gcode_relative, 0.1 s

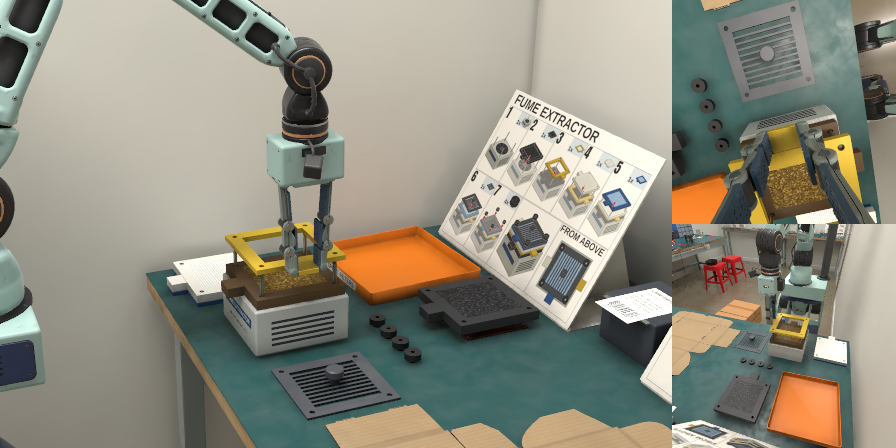R 485 -30 158, 1 0 -100, -100 -2 -1, 31. Base. Camera -48 -1366 806, 37 85 -38, 92 -39 1

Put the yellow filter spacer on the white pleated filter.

G91 G1 X-4.8 Y9.7 Z8.1 A0.0 B0.0 C-3.5 S20.0
